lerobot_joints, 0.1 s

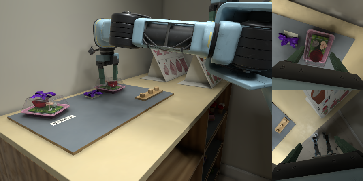R joints 158 14 -85 93 -54 100 -96, 401 -8 298, 0 0 -100, 0 -100 0, 110. L joints -48 135 77 57 -80 89 -136, 639 433 66, 0 -2 -100, 55 -84 2, 85. Torso joints 327. Base. Camera -196 683 259, 87 -41 -28, -43 -90 -1
{"right_j1.pos": 158.3, "right_j2.pos": 13.9, "right_j3.pos": -85.4, "right_j4.pos": 92.9, "right_j5.pos": -54.0, "right_j6.pos": 100.2, "right_j7.pos": -96.3, "right_grip.pos": 100, "left_j1.pos": -47.9, "left_j2.pos": 135.0, "left_j3.pos": 77.4, "left_j4.pos": 56.6, "left_j5.pos": -79.9, "left_j6.pos": 88.6, "left_j7.pos": -136.1, "left_grip.pos": 78, "t1.pos": 326.6, "forward.pos": 0.0, "left.pos": 0.0, "turn_left.pos": 0.0}

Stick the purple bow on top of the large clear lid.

{"right_j1.pos": 158.3, "right_j2.pos": 13.9, "right_j3.pos": -85.4, "right_j4.pos": 92.9, "right_j5.pos": -54.0, "right_j6.pos": 100.2, "right_j7.pos": -96.3, "right_grip.pos": 100, "left_j1.pos": -45.8, "left_j2.pos": 135.5, "left_j3.pos": 77.1, "left_j4.pos": 55.7, "left_j5.pos": -79.2, "left_j6.pos": 90.6, "left_j7.pos": -136.6, "left_grip.pos": 78, "t1.pos": 326.7, "forward.pos": -0.1, "left.pos": 0.0, "turn_left.pos": 0.0}
